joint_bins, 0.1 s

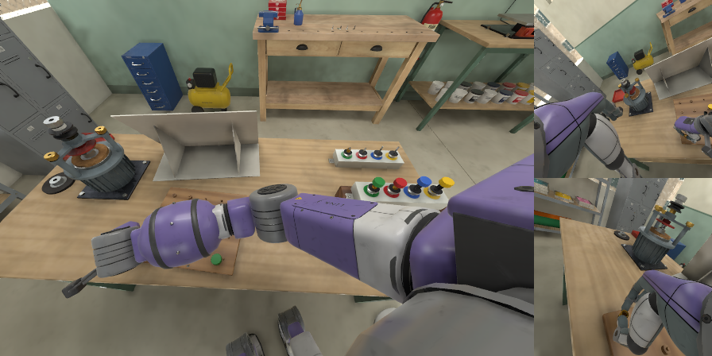R joints 71 -10 -85 77 14 -69 74, 418 251 46, -5 16 -99, 95 32 0, 3, tips 18 33 106, 18 58 109, 7 45 64, -10 42 57. L joints 81 116 -30 128 106 -69 23, 339 382 429, 0 0 -100, -100 0 0, 96, tips 15 12 123, 21 -106 124, 4 -106 125, -12 -107 122. Torso joints 450. Base. Head -24 53. Camera 146 -30 566, 55 -25 -80, -41 -91 0

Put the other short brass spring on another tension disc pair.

134 132 124 136 133 125 133 0 128 128 128 128 128 128 128 128 128 128 128 128 128 128 127 128 128 128 128 255 128 128 128 128 128 128 128 128 128 128 128 128 129 128 128 128 128 128
